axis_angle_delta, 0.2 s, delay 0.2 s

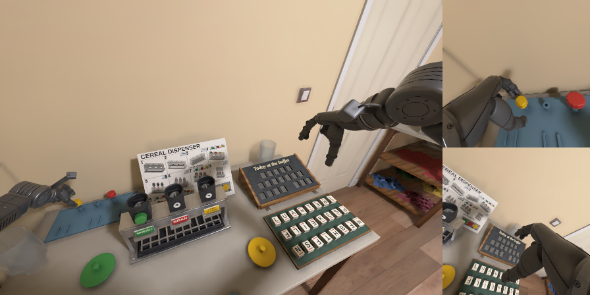R 490 -192 440, 17 5 -98, 92 36 17, 89, tips 15 -6 125, 24 98 126, 6 99 126, -10 40 66, -22 39 59. L 468 711 114, 24 -2 -97, -57 -81 -12, 53, tips 15 -13 124, 24 -81 126, 7 -81 125, -10 -41 66, -22 -39 60. Base. Head 8 32. Camera 85 14 678, 84 11 -54, 13 -99 0

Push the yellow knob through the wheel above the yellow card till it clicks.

right position: 0.1 0.0 0.0; rotation: 0.82 0.57 0.06 0.1; thumb: 0.0 0.0 0.0; index: 0.0 0.1 0.0; middle: 0.0 0.1 0.0; ring: 0.0 0.0 0.0; little: 0.0 0.0 0.0
left position: 1.6 2.7 -1.1; rotation: -0.85 0.19 0.49 8.3; gripper: 5.3; thumb: 0.0 0.0 0.0; middle: 0.0 0.0 0.0; ring: 0.0 0.0 0.0; little: 0.0 0.0 0.0
base: 0.0 0.0 0.0
